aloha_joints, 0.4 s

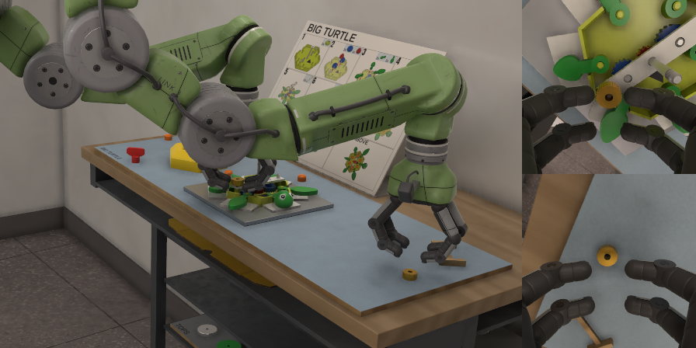R joints 21 2 39 64 131 134 -10, 500 -362 36, 0 0 -100, -49 87 0, 27, tips 18 -21 130, 18 21 131, -18 22 131, -18 -21 131. L joints -31 -11 47 72 126 139 -62, 419 -10 41, 0 0 -100, 77 -64 0, 23, tips 18 19 131, 18 -20 131, -18 -19 130, -18 19 130. Torso joints 724. Base. Camera -344 -1142 522, 55 77 -31, 82 -57 5
[-0.550, -0.194, 0.823, 1.265, 2.206, 2.433, -1.073, 0.19, 0.018, 0.019, 0.131, 0.018, -0.020, 0.131, -0.018, -0.019, 0.130, -0.018, 0.019, 0.130, 0.373, 0.037, 0.686, 1.125, 2.278, 2.334, -0.180, 0.21, 0.018, -0.021, 0.130, 0.018, 0.021, 0.131, -0.018, 0.022, 0.131, -0.018, -0.021, 0.131, 0.724, 0.000, 0.000, 0.000]

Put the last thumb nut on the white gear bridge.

[-0.551, -0.156, 0.769, 1.294, 2.190, 2.453, -0.781, 0.18, 0.018, 0.019, 0.131, 0.018, -0.020, 0.131, -0.018, -0.019, 0.130, -0.018, 0.019, 0.130, 0.373, 0.036, 0.686, 1.125, 2.278, 2.334, -0.180, 0.21, 0.018, -0.021, 0.130, 0.018, 0.021, 0.131, -0.018, 0.022, 0.130, -0.018, -0.021, 0.130, 0.724, 0.000, 0.000, 0.000]
